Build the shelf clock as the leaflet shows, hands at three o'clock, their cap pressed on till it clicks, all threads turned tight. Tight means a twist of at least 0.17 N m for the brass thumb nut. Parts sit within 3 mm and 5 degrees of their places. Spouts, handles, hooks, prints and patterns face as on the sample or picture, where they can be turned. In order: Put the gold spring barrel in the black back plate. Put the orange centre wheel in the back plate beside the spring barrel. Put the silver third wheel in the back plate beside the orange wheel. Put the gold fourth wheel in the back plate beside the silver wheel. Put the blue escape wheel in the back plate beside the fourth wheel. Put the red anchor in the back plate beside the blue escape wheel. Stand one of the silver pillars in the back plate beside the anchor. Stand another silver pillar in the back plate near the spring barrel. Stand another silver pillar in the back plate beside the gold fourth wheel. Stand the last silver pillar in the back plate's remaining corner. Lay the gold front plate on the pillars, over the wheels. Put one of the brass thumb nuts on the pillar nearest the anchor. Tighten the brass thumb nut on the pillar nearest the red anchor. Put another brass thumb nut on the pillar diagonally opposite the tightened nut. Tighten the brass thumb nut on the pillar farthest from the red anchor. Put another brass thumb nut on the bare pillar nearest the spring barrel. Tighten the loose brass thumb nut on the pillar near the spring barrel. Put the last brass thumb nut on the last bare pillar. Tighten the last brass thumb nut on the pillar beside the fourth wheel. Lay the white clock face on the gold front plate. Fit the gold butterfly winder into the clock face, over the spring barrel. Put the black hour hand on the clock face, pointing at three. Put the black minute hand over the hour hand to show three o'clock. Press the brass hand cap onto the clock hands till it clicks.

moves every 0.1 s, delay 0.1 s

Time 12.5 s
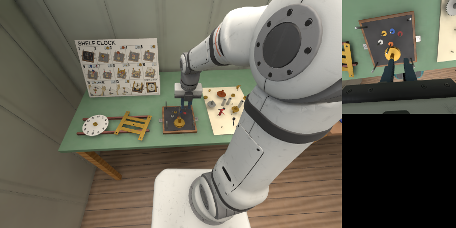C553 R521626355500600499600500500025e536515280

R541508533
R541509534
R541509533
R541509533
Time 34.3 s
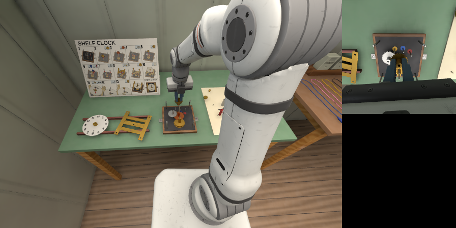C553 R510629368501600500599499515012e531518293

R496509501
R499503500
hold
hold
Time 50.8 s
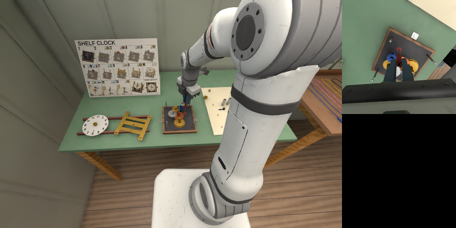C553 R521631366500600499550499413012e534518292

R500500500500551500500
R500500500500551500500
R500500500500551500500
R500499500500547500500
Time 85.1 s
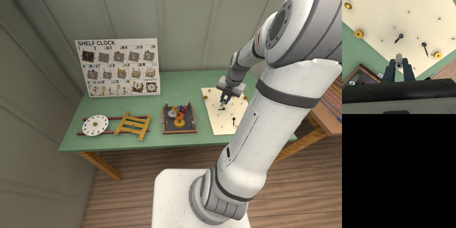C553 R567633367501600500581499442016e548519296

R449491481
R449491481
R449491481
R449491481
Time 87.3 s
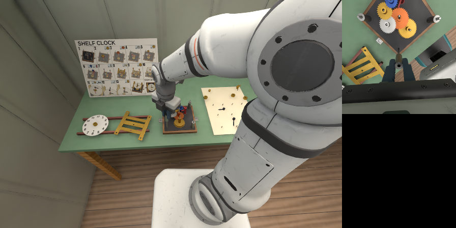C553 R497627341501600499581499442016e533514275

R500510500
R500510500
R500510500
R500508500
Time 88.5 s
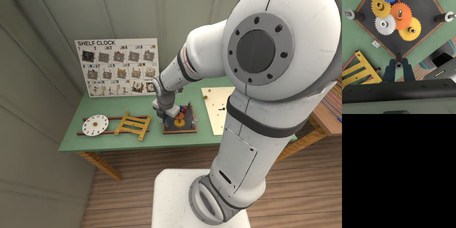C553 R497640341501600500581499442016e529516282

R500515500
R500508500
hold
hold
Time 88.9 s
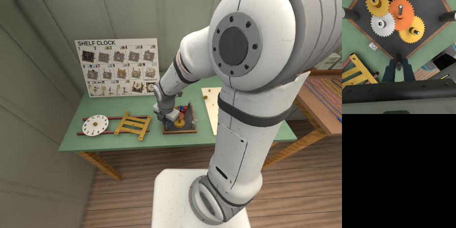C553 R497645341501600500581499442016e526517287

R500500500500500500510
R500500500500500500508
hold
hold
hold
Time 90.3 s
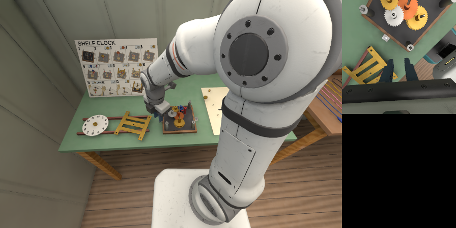C553 R485634343501600500571499429025e527516282

R451518508500519501500
R451519508500519501500
R452520508500519501500
R455520508500518501500
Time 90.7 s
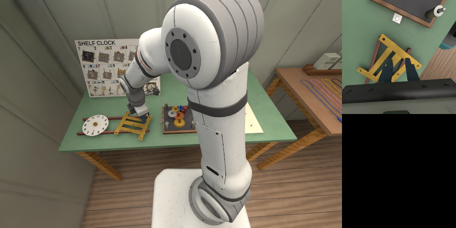C553 R464642346501600499548499413027e513521293

R468520505500513500500
R482519503500510500500
R492512502501519501500
R498504500501531501500
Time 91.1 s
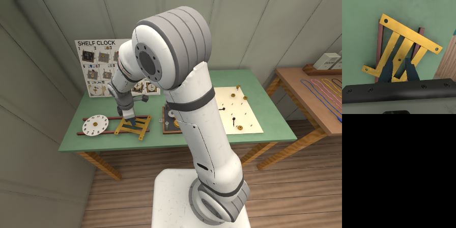C553 R452650348502600499529499404027e502528300

R500500499500538501500
R500499500500536500500
R500500501500523500500
hold
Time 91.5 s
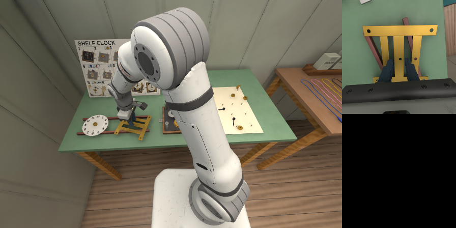C553 R452651348501600500480500402027e501529301

hold
hold
R500506499
R501511499
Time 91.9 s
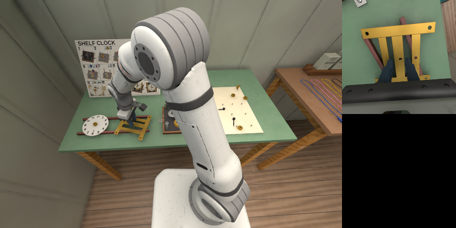C553 R452651349501600500477500403027e501529301

R501513499
R500511500
R500507500
hold
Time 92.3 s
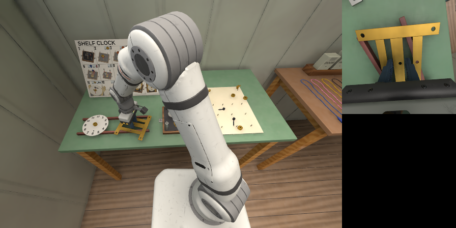C553 R452656348501600499477500403027e499530303

R500500500
R500500500500500500473
hold
hold
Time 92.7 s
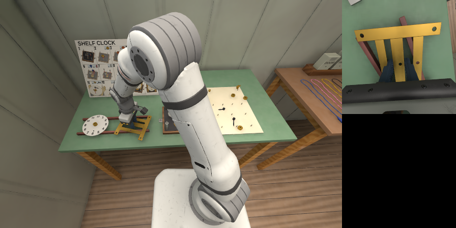C553 R452656348501600499477500403023e499531303

hold
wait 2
R501488500
R504476501
R512464502500498500500
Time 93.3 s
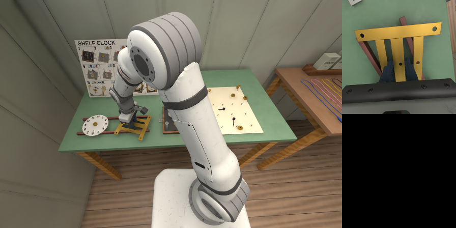C553 R453655348501600499477500403023e500530302

R522458504500497500500
R534461506500495500500
R543468507500494500500
R549477508500493500500
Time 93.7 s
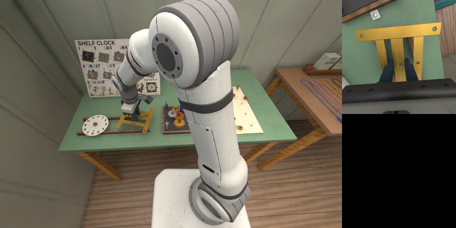C553 R461639350500600500481500402023e510523296

R551481509500493500500
R552483509500493499500
R552483509500493499500
R552484509500493499500
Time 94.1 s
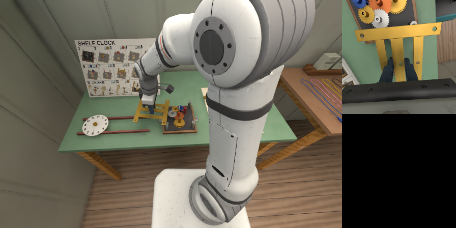C553 R482631354500600499491499400023e523518289

R551485509500493500500
R549490509500493500500
R545497508500494499500
R531508506500496499500
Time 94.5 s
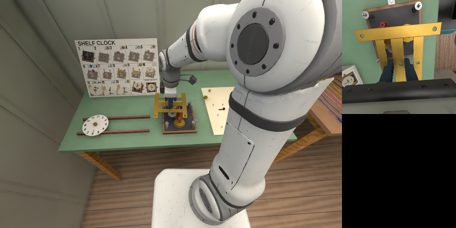C553 R504625357499600499502499400023e532516284

R516515503500498499500
R505512501
hold
R500499500
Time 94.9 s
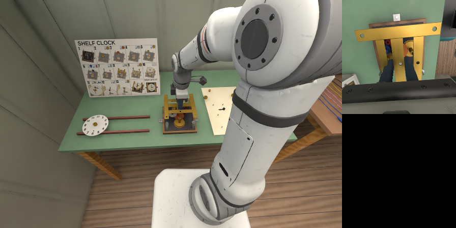C553 R512629359501600499506499400023e533516286

hold
R500500500
R500503500500499500500
R500506501
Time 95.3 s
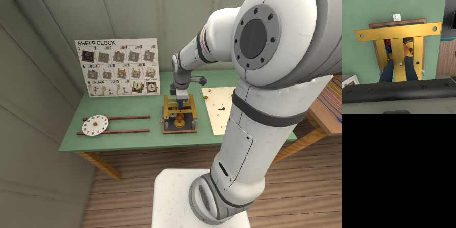C553 R512630359501600499506499400023e533516286

R500508501
R500509500
R500511499
R500513499
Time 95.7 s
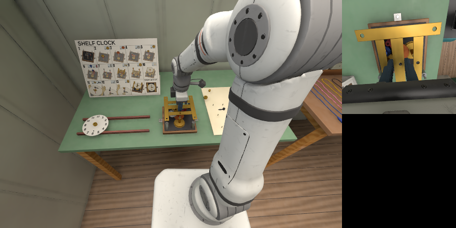C553 R512634359501600499506499400023e532517289

R500514500
R500513500
R500512500
R500511500
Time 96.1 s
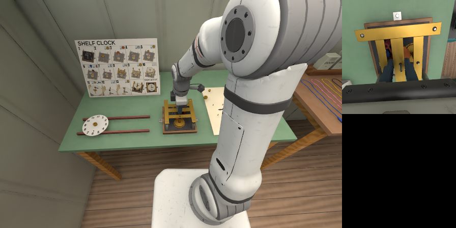C553 R512640359501600499506499400023e531518293

R500506500
hold
R500501499500500501500
hold
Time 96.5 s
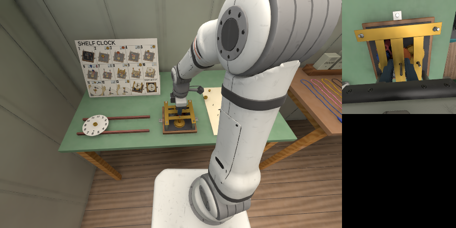C553 R512642359501600499506499400023e530519295

hold
hold
R500500500500500499510
R501500500500500499504
hold
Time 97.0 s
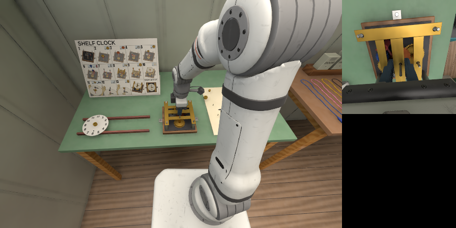C553 R512642359499600499506499400023e531519295

hold
hold
hold
hold
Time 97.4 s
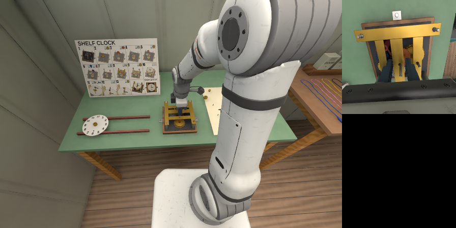C553 R512643359500600499506499400027e531519295

hold
R499490500
R500479500
R501467501500499500500
R504462503500498500500
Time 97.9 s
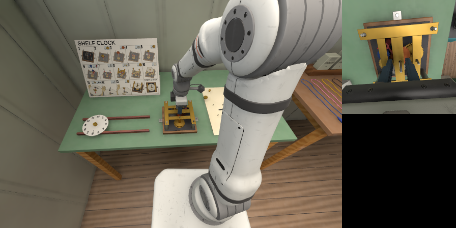C553 R512638359500600499506499400027e531518292

R512472511500494500500
R522487520500490500511
R530502528499486500500
R535510532500484500500
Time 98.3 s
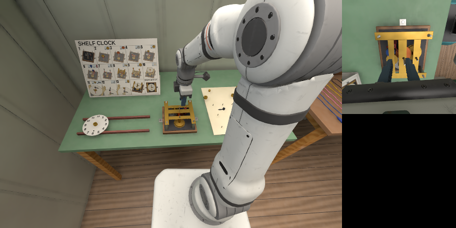C553 R517627364500600499515499401027e534517288

R537514533500482499500
R538514533500482499500
R537513534501482500500
R537513534501482500500
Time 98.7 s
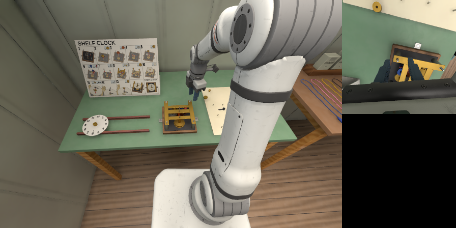C553 R532632377500600498539498408038e537521301

R537514533501482499500
R536516532500483499500
R532522528500485500500
R526529523500488500500
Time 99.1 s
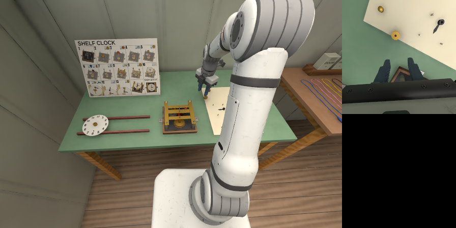C553 R548638391500600499562499421038e543527315

R515528514501493500500
R506522506501497499500
R502511501
R500504500
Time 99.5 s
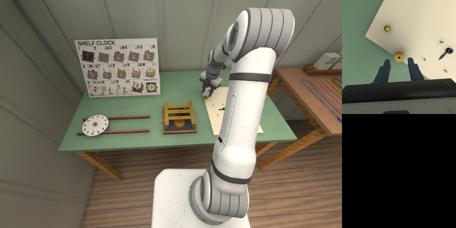C553 R555649398500600499571499429038e546534325

hold
hold
hold
hold
R500506499500499501500
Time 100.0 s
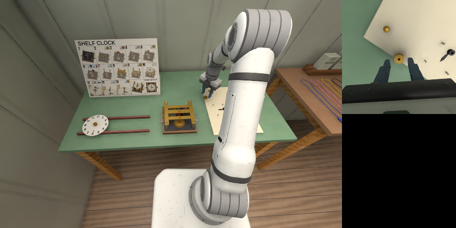C553 R555650398500600499571499429038e546534325

R500513499500498501500
R501516500500498500500
R500514500
R500508500
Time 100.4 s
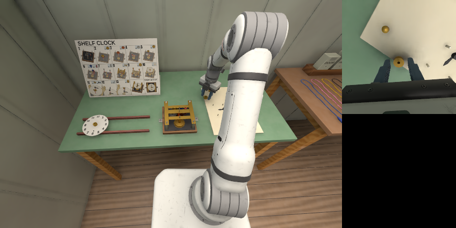C553 R556655398500600499572499431038e547536327

hold
R500500500
R500500500500500500462
hold
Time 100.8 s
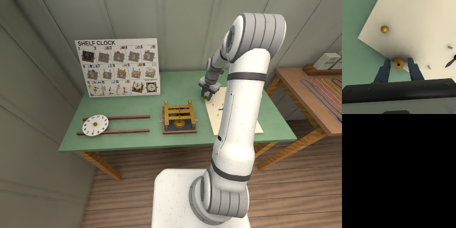C553 R556657398500600499572499431038e547537328

hold
hold
hold
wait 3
R499489499
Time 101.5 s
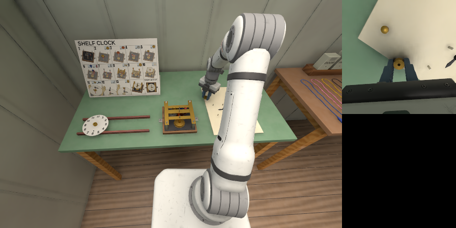C553 R556657398500600499572499431023e547537328

R497477497500499500500
R488468490500494500500
R478466482500489500500
R470469476500485500500
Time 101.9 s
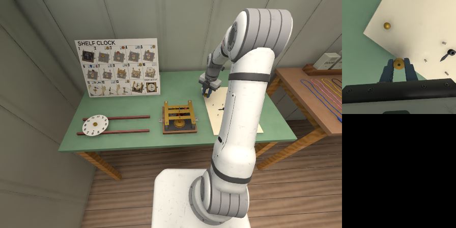C553 R553649396500600499575500433023e545533323

R465475472500482500500
R463479470499481500500
R464479470499482500500
R468482474500484500500
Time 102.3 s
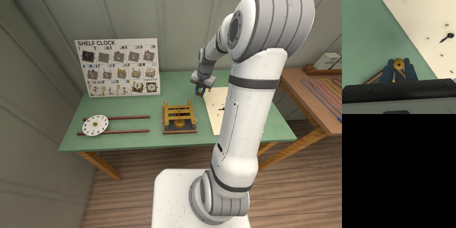C553 R540638385501600500589499454023e539524309

R473487479500487501500
R483498486499491501500
R492508493499492500500
R497508498500476500500
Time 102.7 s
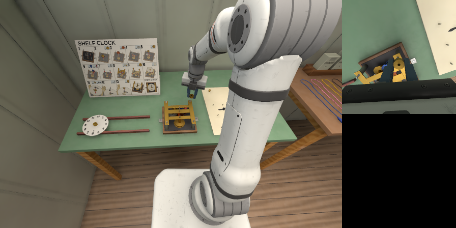C553 R528632376500600499596499472023e536520300

R499503500500457500500
R500499500500447500500
R500500500500445500500
R500500500500445500500
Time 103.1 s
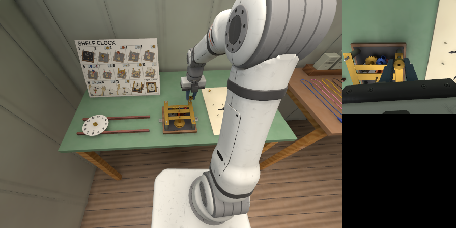C553 R528635376500600499597500524023e535521301

R500500500500445500500
R500499500500444500500
R500500500500444500500
R501500500500445500500
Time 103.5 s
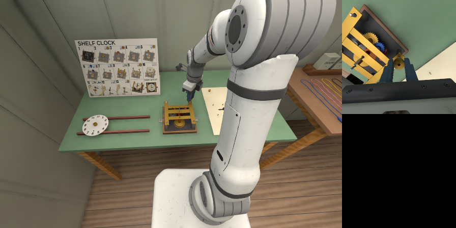C553 R527635376500600499549501587023e535521301

R501500500500445500500
R500499500500444500500
R500499499500444500500
R500500500500445500500
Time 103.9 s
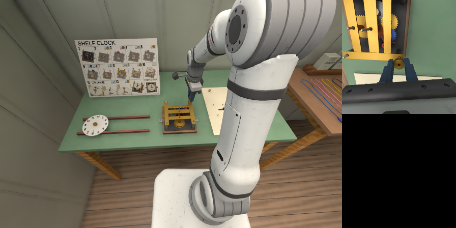C553 R528635376500600499470501595023e535521301

R500500500500445500500
R500500500500445500500
R500499499500448500500
R500499500500467500500
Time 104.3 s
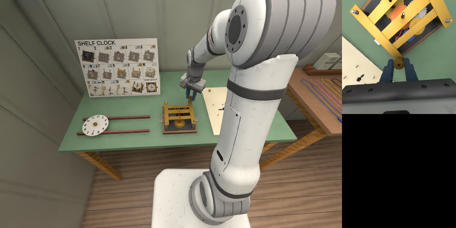C553 R528635376501600499410501544023e535521301

R500500500500487501500
hold
hold
R500502500501500499500
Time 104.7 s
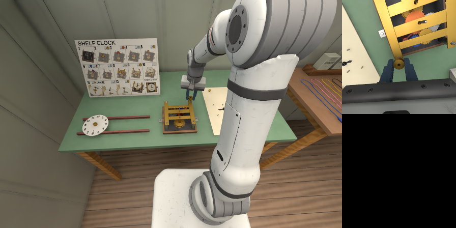C553 R528635375500600499401500515023e535521301

R500505500
R500508500
R500508500
R500508500
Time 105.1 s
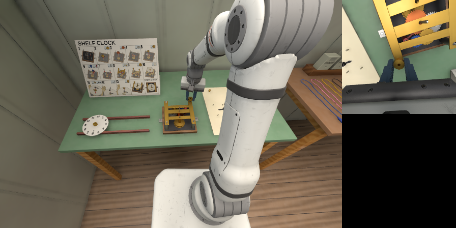C553 R528637376501600500401501515023e535521302

R500508500
R500506500
hold
hold
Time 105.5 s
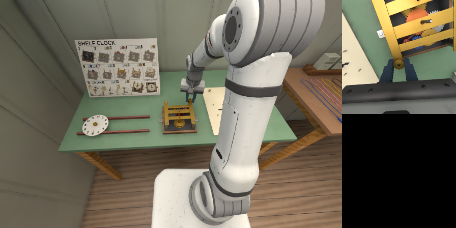C553 R528639376501600500401501515023e535522304

R500502500500523500500
R500502500500546500500
R500502500501556500500
R500502500501557500500
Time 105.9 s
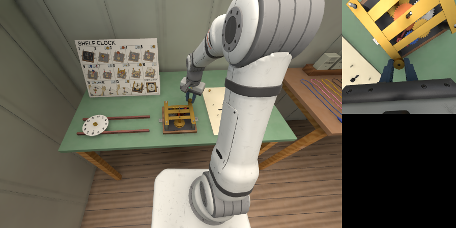C553 R528639376501600500416501554023e535522304

R500502500500558500500
R500502500500558501500
R500501500501557501500
R500501500501557501500
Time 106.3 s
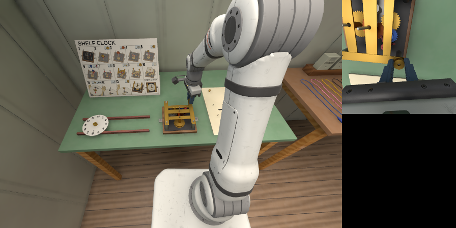C553 R528640376501600500484500599023e535522304

R500501500501558500500
R500501500501558500500
R500501499501557501500
R500501499501557501500
